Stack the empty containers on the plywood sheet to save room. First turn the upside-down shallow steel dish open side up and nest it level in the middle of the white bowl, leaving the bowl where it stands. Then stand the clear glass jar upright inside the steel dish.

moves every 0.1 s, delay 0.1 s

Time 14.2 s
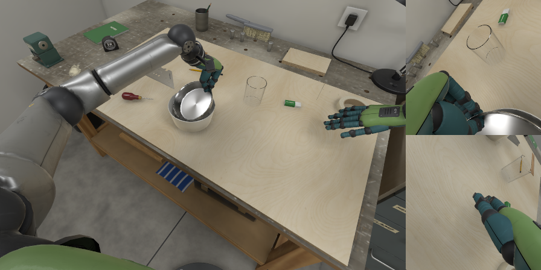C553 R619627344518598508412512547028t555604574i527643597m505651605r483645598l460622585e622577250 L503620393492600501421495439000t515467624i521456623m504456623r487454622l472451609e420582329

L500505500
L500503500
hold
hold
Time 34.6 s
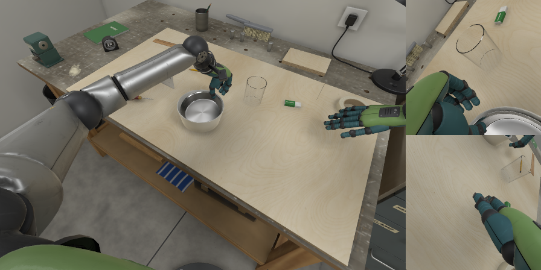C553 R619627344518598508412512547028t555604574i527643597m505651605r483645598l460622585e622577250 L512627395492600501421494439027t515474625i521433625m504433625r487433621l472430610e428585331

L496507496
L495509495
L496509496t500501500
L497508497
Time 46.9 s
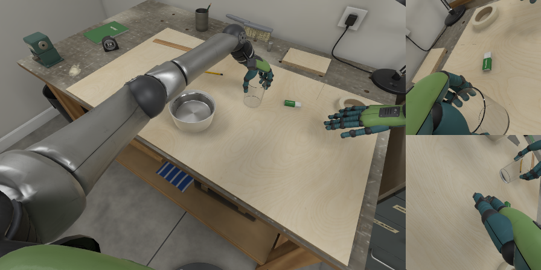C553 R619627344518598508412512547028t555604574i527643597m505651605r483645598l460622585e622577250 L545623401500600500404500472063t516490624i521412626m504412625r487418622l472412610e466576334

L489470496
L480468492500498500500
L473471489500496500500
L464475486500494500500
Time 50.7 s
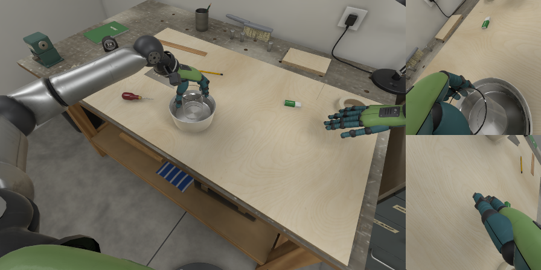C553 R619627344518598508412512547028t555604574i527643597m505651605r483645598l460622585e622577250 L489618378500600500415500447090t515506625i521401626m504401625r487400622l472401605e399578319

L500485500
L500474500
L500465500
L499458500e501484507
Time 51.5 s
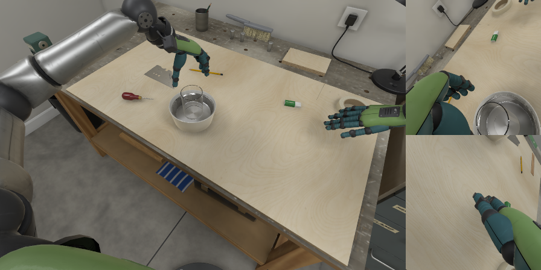C553 R619627344518598508412512547028t555604574i527643597m505651605r483645598l460622585e622577250 L489595378500600500415500447090t515506625i521401626m504401626r487400622l472401605e400570323

hold
L500500500
hold
hold
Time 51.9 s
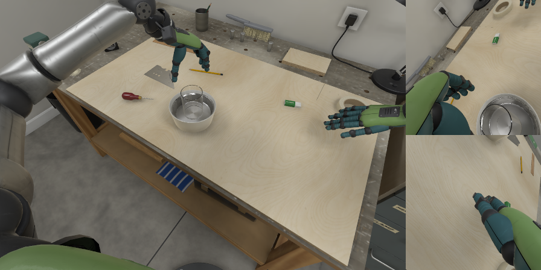C553 R619627344518598508412512547028t555604574i527643597m505651605r483645598l460622585e622577250 L489592378500600500415500447090t515506625i521401626m504401626r487400622l472401605e400570323

hold
hold
hold
hold
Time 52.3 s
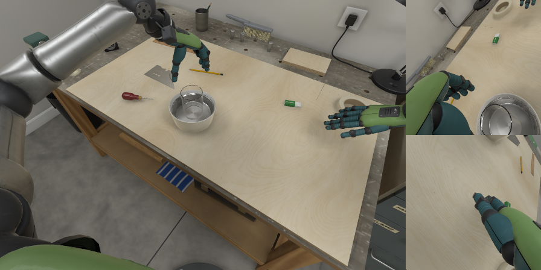C553 R619627344518598508412512547028t555604574i527643597m505651605r483645598l460622585e622577250 L489592378500600500415500447090t515506625i521401626m504401625r487400622l472401605e400570323

hold
hold
hold
hold
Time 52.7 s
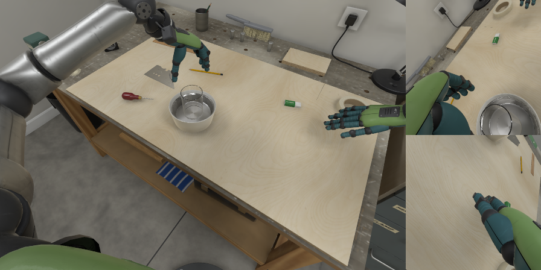C553 R619627344518598508412512547028t555604574i527643597m505651605r483645598l460622585e622577250 L489592378500600500415500447090t515506625i521401626m504401625r487400622l472401605e400570323

done
